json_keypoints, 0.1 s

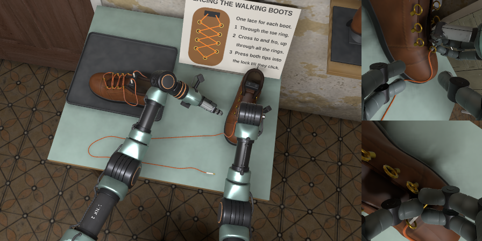R 726 -132 838, 28 -6 -96, -67 -73 -16, 0, tips 0 -7 128, 12 5 130, -12 6 130. L 713 -7 891, 8 -80 -60, -48 -56 68, 36, tips 0 27 146, 12 -26 147, -12 -26 146. Base. Camera 167 -48 2144, 35 11 -93, 32 -95 1
{"right": {"points": [691.5, -125.7, 952.7, 732.3, -125.1, 839.4, 719.0, -139.7, 836.2], "thumb": [0.0, -7.2, 128.4], "index": [11.5, 5.0, 129.6], "middle": [-11.5, 6.3, 130.0]}, "left": {"points": [704.1, 88.7, 963.3, 700.1, -22.5, 910.3, 726.7, 8.6, 872.5], "thumb": [0.0, 26.9, 145.6], "index": [11.5, -26.1, 146.6], "middle": [-11.5, -25.8, 146.3]}, "base": [0.0, 0.0, 0.000]}

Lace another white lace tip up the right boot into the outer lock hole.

{"right": {"points": [685.6, -114.9, 952.5, 731.5, -129.9, 842.2, 716.9, -143.4, 839.8], "thumb": [0.0, -6.1, 128.4], "index": [11.5, 5.2, 129.8], "middle": [-11.5, 4.1, 129.0]}, "left": {"points": [701.3, 78.2, 956.1, 698.9, -35.8, 909.6, 724.5, -6.7, 869.9], "thumb": [0.0, 26.3, 145.5], "index": [11.5, -25.4, 146.5], "middle": [-11.5, -25.5, 146.3]}, "base": [0.0, 0.1, 0.000]}
